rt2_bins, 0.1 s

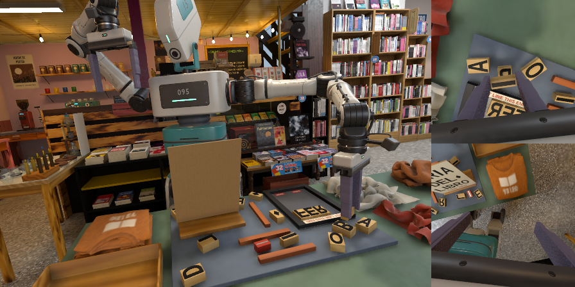R 338 -156 483, 0 0 -100, 0 -100 0, 128. L 392 531 92, 1 1 -100, 78 -63 0, 50. Base. Camera 1018 297 423, -96 -20 -20, -19 98 -8

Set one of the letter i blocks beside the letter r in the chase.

0 128 128 128 128 128 128 0 119 126 128 128 129 154 166 128 128 128
